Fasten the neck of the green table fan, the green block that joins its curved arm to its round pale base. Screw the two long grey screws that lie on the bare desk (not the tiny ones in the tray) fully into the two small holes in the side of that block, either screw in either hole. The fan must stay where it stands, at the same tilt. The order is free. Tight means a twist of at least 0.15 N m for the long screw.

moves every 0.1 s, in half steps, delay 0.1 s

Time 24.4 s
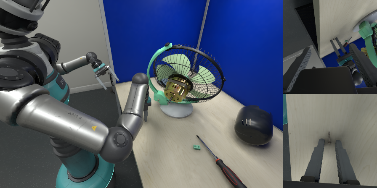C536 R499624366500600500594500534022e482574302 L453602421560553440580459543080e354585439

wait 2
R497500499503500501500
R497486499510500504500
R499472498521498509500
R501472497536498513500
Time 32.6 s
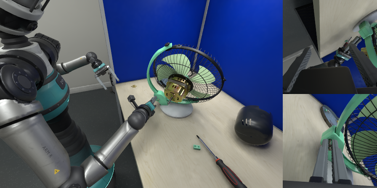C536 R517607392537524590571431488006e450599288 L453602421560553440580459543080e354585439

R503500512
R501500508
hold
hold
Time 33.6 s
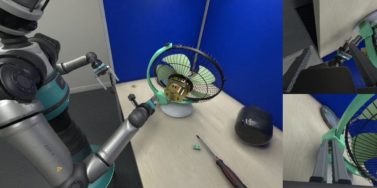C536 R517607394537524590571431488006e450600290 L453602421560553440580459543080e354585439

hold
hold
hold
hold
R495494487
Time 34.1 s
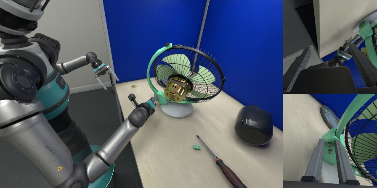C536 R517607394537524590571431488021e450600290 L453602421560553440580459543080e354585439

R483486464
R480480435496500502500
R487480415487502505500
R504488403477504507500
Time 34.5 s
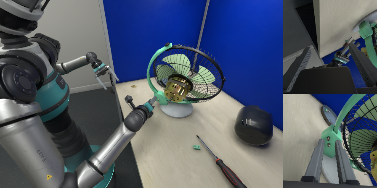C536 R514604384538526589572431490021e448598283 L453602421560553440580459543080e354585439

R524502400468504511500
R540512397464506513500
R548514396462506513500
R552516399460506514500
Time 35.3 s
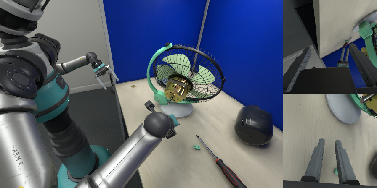C536 R533607341534575557584449517021e459575265 L453602421560553440580459543080e354585439

R590520431454508515500
R590520441457506516500
R587518454460506512500
R582516462461506511500
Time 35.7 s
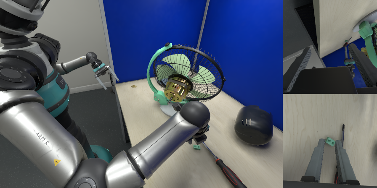C536 R551611327525592529591467526021e475569277 L453602421560553440580459543080e354585439

R570514469467504509500
R556512477474504506500
R531508487486502502500
hold
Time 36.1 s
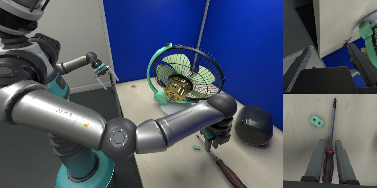C536 R564614320519598509594480529021e487560296 L453602421560553440580459543080e354585439

hold
hold
R501500502500500500500
hold
R502512504
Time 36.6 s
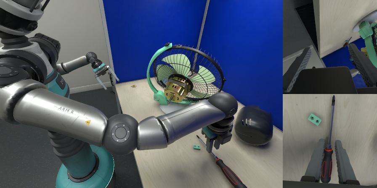C536 R565614320519598507593479529021e488559298 L453602421560553440580459543080e354585439

R505534507500502500500
R507544508
R507538506
R505526502
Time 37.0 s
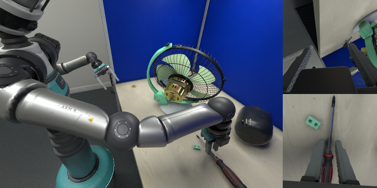C536 R566620321519598507594480528021e488560302 L453602421560553440580459543080e354585439

R503516501
R503508501
hold
hold
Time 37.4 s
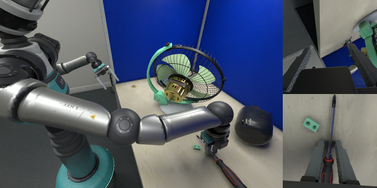C536 R566623322519598507594480528022e489560304 L453602421560553440580459543080e354585439

R501504502500500500478
R501500502
R503498501
hold
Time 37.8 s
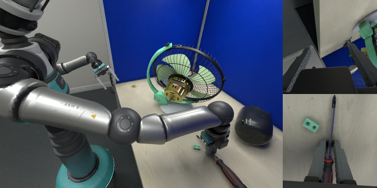C536 R566623322519598507594480528011e489560305 L453602421560553440580459543080e354585439

hold
hold
hold
R500496500
R500484500
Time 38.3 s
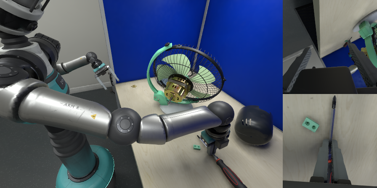C536 R566623322519598507594480528005e489560305 L453602421560553440580459543080e354585439

R496472500500504500500
R472470501501516502500
R444476499502530506500e475532439
R419484497505544507500e466544432
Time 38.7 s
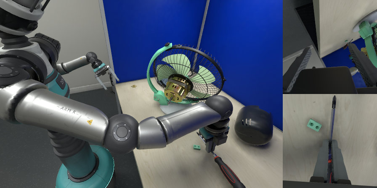C536 R562618322518598506596481520005e488560300 L453602421559553440580459543080e354585439

R403492496506556508500
R393500496504560509500
R391504497502562510500
R391508497502562510500
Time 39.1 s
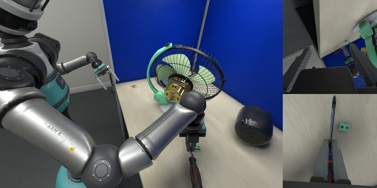C536 R542616321515599501597486481005e479569285 L453602421559553440580459543080e354585439

R393510498502560510500e462516455
R406514497501554508500e469508461
R423518497500544506500e474504469
R454522499500526504500e483500481
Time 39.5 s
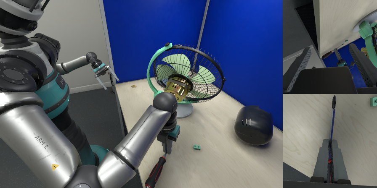C536 R521619321509600497581491443005e471573276 L453602421559553440580459543080e354585439

R481524501e494496490
R496522502
R500516500
R500510500
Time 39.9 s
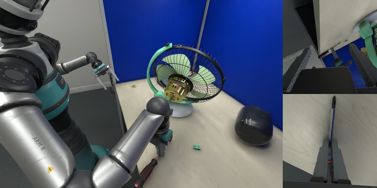C536 R517623321507600495577491437005e469573273 L453602421560553440580459543080e354585439

hold
hold
R499508498500500500540
R499508498500500500540
R500506500502500499540
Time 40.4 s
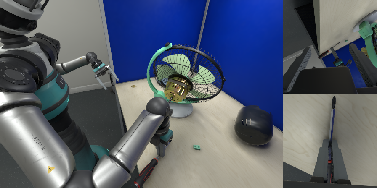C536 R517624321507600495577491437009e469573273 L453602421560553440580459543080e354585439

R497506503503500501540
R494506507501500502532
hold
hold
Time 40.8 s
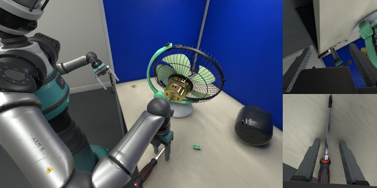C536 R518623320508600495576491436044e469573273 L453602421560553440580459543080e354585439

hold
hold
hold
R492504507
R492492507
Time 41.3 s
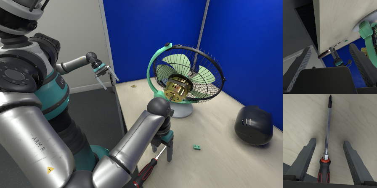C536 R517623320508600495576491436057e469573273 L453602421560553440580459543080e354585439

R495474504502498499500
R498456496505500496500
R497454493513500490500
R494462490530500479500
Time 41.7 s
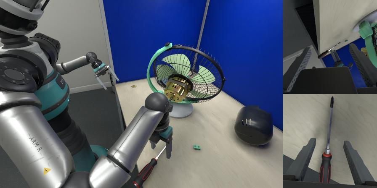C536 R516617320510600498577491436058e469571272 L453602421560553440580459543080e354585439

R488470486540498471500
R486478486538498471500
R489484489533498476500
R492486490531498476500
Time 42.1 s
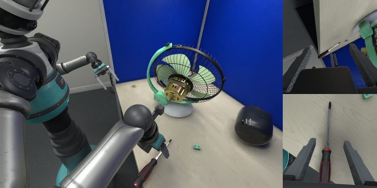C536 R514611317531591526575492435058e452556251 L453602421559553440580459543080e354585439

R491488495530498479500
R489492500527496482500e489362489 Le500500500
R492492497527498482500e487412501
R493490492525498483500e480452498
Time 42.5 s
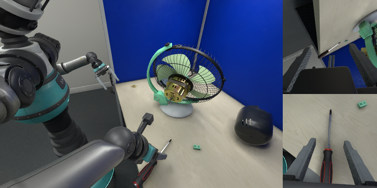C536 R513609316543581541575493434058e448532246 L453602421560553440580459543080e354585439

R491494495519498488500e481480495
R497498497513498490500e485500495
R497500499511500491500
R497498497511500491500
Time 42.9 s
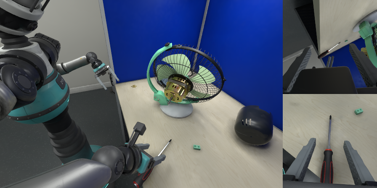C536 R512608314550570551575495434058e444526245 L453602421560553440580459543080e354585439

R496498500513498490500
R497500497511498491500
R497500497512498493500
R497500497512498493500
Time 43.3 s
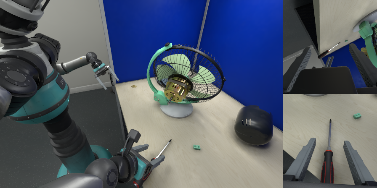C536 R511607314554561558575495434058e439530244 L453602421559553440580459543080e354585439

R497502497511498491500
R495502498511498491500
R496502495511500491500
R496502495511500491500
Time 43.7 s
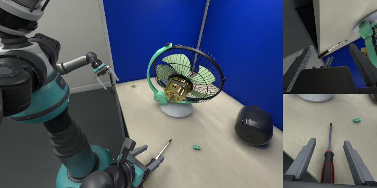C536 R510608313557552563576497435058e435535242 L453602421559553440580459543080e354585439

R497500497511500491500
R497502497512498493500
R496502495514498492500
R493504494521498487500
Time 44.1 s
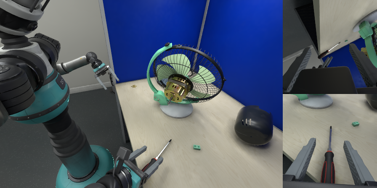C536 R509608312560542568576498435058e431540241 L453602421560553440580459543080e354585439

R491508493530498479500
R489510489536498477500
R491512484534498477500
R491512489527498482500
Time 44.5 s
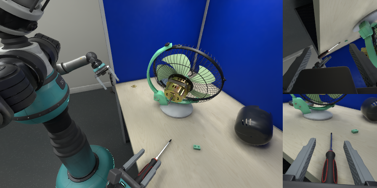C536 R508610310563517576577500436058e438543243 L453602421560553440580459543080e354585439

R494506496517500489500
hold
hold
R500498500
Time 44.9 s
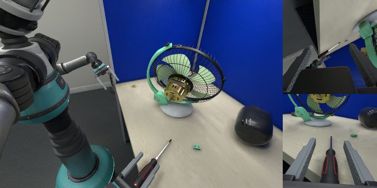C536 R507611309564505577577500436058e450545248 L453602421560553440580459543080e354585439

R503502501
R511520506500504500500
R519536509500506500500
R514536507e531528522
R505530502e514524514
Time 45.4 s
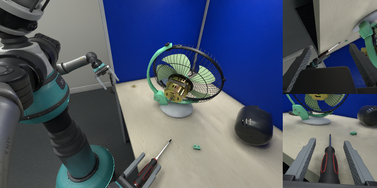C536 R509615310565505575576500434058e456548251 L453602421560553440580459543080e354585439

R500524500e508518510
R501516502
hold
hold
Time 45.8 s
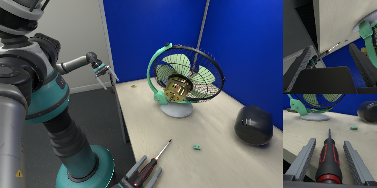C536 R510620310566505575575500434058e458552253 L453602421560553440580459543080e354585439

R500500500500502500460
R500500500500502500460
R500500500500500500460
R500500500500500500460
